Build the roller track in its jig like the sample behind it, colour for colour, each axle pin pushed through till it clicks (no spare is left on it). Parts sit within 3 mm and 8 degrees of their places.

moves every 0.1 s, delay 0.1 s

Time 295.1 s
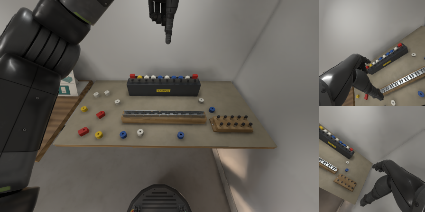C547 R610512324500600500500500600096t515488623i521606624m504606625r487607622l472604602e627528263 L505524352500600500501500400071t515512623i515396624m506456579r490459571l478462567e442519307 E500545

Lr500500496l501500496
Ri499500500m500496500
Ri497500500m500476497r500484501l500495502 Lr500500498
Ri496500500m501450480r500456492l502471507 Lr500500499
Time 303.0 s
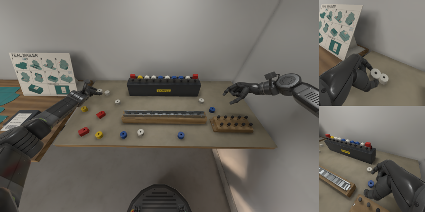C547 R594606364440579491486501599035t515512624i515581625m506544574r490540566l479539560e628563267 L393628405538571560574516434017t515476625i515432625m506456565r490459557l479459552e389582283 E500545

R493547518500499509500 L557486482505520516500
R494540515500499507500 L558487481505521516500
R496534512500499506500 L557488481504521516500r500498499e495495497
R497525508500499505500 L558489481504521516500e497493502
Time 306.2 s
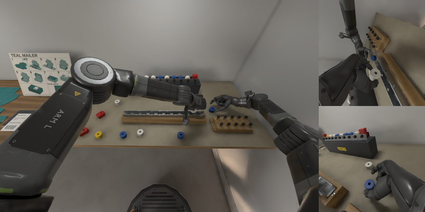C547 R589634374426567488484500599035t515512624i515581625m506544574r490540566l479539560e608580286 L548617355501585552400500501017t515476624i515432625m506455563r490457556l478458551e455542312 E500545

hold
R498498498 L498499499
R498497497
R498497497 L497499498
L498499498
hold
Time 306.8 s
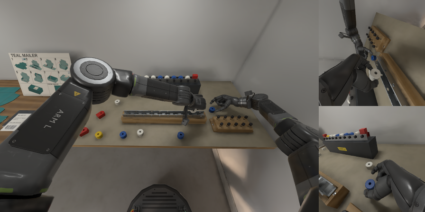C547 R589634374426567488484500599035t515512624i515581625m506544574r490540566l479539560e609580286 L548618355501585552400501501017t515476624i515432625m506455563r490457556l478458551e455542312 E500545

hold
L500500498
L500501498499499501500
L501503498e504507500
L501504499e502512501
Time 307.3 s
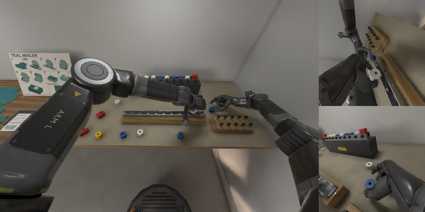C547 R589634374426567488484500599035t515512624i515581625m506544574r490540566l479539560e609580286 L548618355500586551400500500017t515476624i515432625m506455563r490457556l478458551e455542312 E500545

L500505499501499500500e499514501
L498505500503499500500e498514501
L498505498506500500500e497515501
L498506497507500500500e496518501
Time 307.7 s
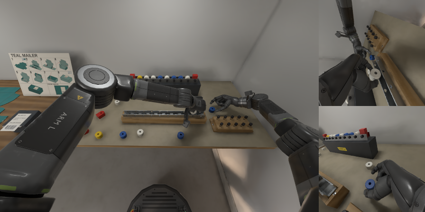C547 R589634374426567488484500599035t515512624i515581625m506544574r490540566l479539560e609580285 L548621355499585553400499499017t515476624i515432625m506455563r490457556l478458551e455547312 E500545

L499506496508500500500e495519500
L499505496507500499500e496519500
L500505496507500499500e498518500
L499505497506500500500e497517499
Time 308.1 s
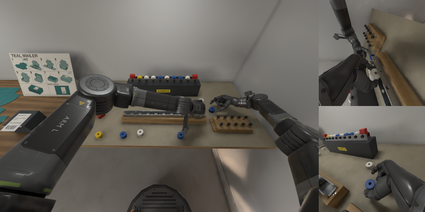C547 R589634374426567488483500599035t515512624i515581625m506544574r490540566l479539560e608580286 L548623354500579561400500499017t515476624i515432625m506455563r490457556l478458551e452554312 E500545

L500505497505500500500e499517499
L499504498e498515498
L499506498502500500500e499514498
hold
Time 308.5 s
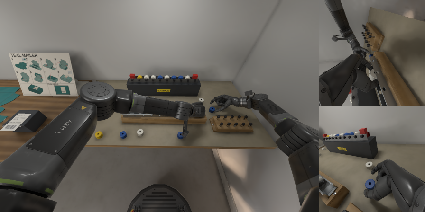C547 R589634374426567488484500599035t515512624i515581625m506544574r490540566l479539560e609580286 L548625354499576566400500499017t515476624i515432625m506455563r490457556l478458551e451560312 E500545

hold
hold
R500504498t500504500i500497500 L499499499t501485497i502515496
R500510497t500506500i500495500 L499500499t500495499i501505499e499508499
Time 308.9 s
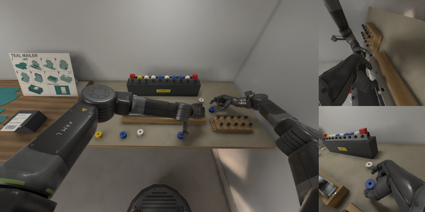C547 R589634374426567488483500599035t515512624i515581625m506544574r490540566l479539560e608580286 L548626354499575566400500499017t515476624i515432625m506455563r490457556l478458551e451562312 E500545

R500513497500500499500i500495500 Lt500501500i500499500
R499512498t500504500i500495500 Lt500501500i500499500
R499508499t500504500i500495500 L499495499t500501500i500498500
R499504498i500495500 L499491498t500502500i500498500e499500500
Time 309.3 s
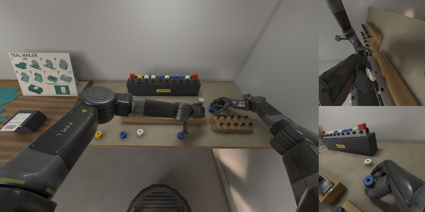C547 R589639374427567488483500599026t515519624i515575625m506544574r490540566l479539560e606582287 L548626354499575566400500499021t515479625i515430626m506455563r490457556l478458551e450564311 E500545

Rt500504500i500495500 L499484499t500505500i500494500m500500502r500501501l500501501
R499499498t500504500i500495500 L498481499500499499500t500508500i500491500m500501506r500501502l500502504
Rt500504500i500495500 L491479500499496497500t500506500m500500506r500502506l500501503
Rt500501500i500498500 L481481500498491493500m500500506r500501504l501502503
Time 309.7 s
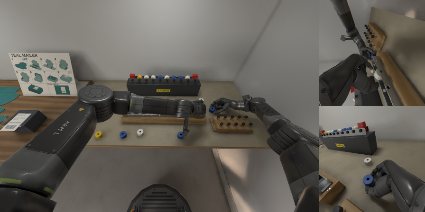C547 R589640374427567488483500599019t516522625i515570626m506543574r490540566l479539560e604583288 L548621354499575566400501499030t514484625i515422626m506456567r490458558l478460554e449563312 E500545

R498495499t500507498i501492498m500500499r500500499l500500499 L469484502497487490500m500500505r500501507l501501504
R498492499t501515496i502485496m500500497r500500497l501500497 L460488502496484488500m500501504
R499486498t501519495i502482495 L451490502495481486500r500501503l500499503
R499483498501500500500m500500497r500500497l501501497 L445492502495479484500t500499500m500500501r500500501l500500502e451520488
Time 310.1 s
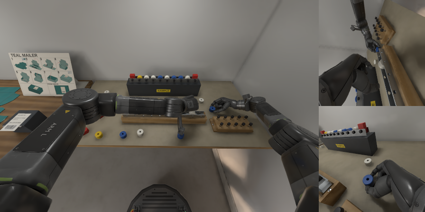C547 R589638374427567488483500599017t515524624i516569625m506544572r490540564l479539558e605582287 L535615354498578562403514480033t514486625i515420626m506457573r490460565l478461558e437565311 E500545

R498480498504497497500i502482495m500500497r500500497 L442493503494478484500m500500501
R496479498507493494500t501518496m500500497r500500497l500500498 L441494503494478483500
R491475496510489491500t502519495m500500497r500500497l500500498 L441497503494477483500
R486472494513486489500 L440498503494477483500e456518474
